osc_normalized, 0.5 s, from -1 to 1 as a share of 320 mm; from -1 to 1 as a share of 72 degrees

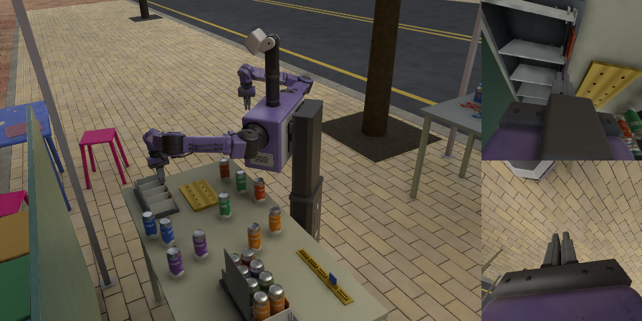R 349 -390 231, 0 -1 -100, 96 30 0, 7. L 531 247 88, -15 13 -98, -64 -77 0, 3. Base. Camera -505 1496 1057, 38 -78 -49, -91 -41 -6

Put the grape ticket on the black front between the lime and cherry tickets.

[0.000, 0.000, 0.000, 0.000, 0.000, 0.000, 0.81, 0.000, 0.001, -0.009, 0.000, 0.000, 0.000, 0.99, 0.000, 0.000, 0.000]
